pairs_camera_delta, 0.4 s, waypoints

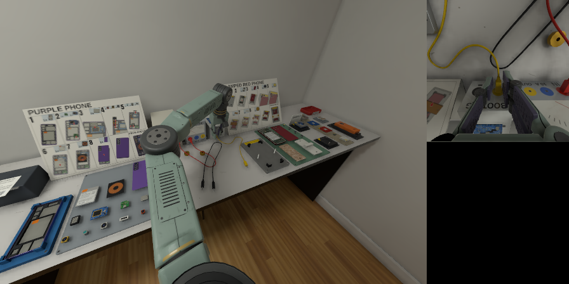R 18 -45 794, -8 68 73, -92 23 -31, 19. Base. Camera 1320, 0 -80 -61

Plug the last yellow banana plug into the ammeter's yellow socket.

position x=+6 y=-22 z=-30 rotation rx=+1.2 ry=-10.5 rz=-12.1 grip=+17 | base forward=+0 left=+0 turn_left=+0.0
